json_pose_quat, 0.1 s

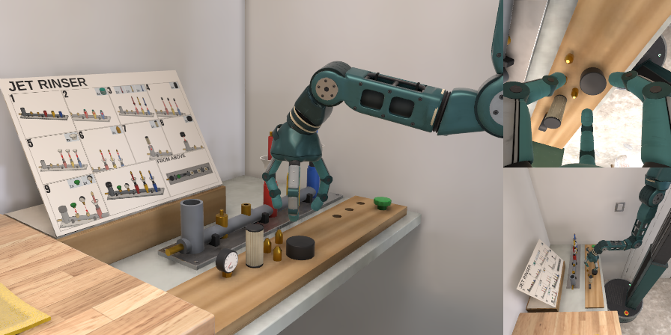R 360 176 89, 0 -1 -100, -94 -35 0, 65, tips 0 -41 152, 36 21 152, -35 20 153. Base. Camera -339 673 382, 84 -48 -25, -50 -87 0
{"arm": {"position": [0.360, 0.176, 0.089], "rotation": [0.003, 0.822, -0.569, 0.001], "gripper": 0.065, "thumb": [0.000, -0.041, 0.152], "index": [0.036, 0.021, 0.152], "middle": [-0.035, 0.020, 0.153]}, "base": [0.000, 0.000, 0.000]}

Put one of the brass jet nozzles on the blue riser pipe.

{"arm": {"position": [0.340, 0.179, 0.061], "rotation": [0.003, 0.832, -0.555, -0.001], "thumb": [0.000, -0.041, 0.153], "index": [0.035, 0.020, 0.153], "middle": [-0.036, 0.021, 0.153]}}
